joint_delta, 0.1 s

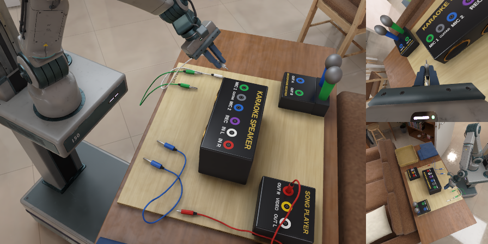R joints 17 27 70 125 -89 40 -40, 486 296 174, 62 19 -76, -27 -86 -43, 11. Torso joints 499. Base. Camera 769 -446 845, -31 55 -77, 87 49 0

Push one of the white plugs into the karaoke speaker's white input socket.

R594453565481600457551489 B500500500
